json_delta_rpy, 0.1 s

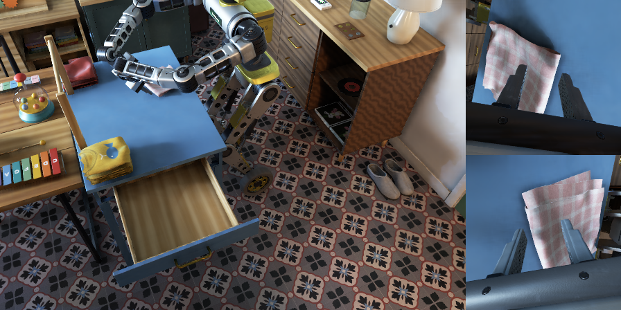R 451 -128 829, -55 -16 -82, -79 -23 58, 46. L 420 -16 829, -55 -16 -82, 79 22 -57, 43. Base. Camera 680 1362 1949, -28 -59 -76, -90 43 0

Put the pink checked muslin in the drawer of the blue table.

{"right": {"position": {"x": -1.4, "y": -0.4, "z": -6.2}}, "left": {"position": {"x": -1.7, "y": -1.2, "z": -7.1}}}
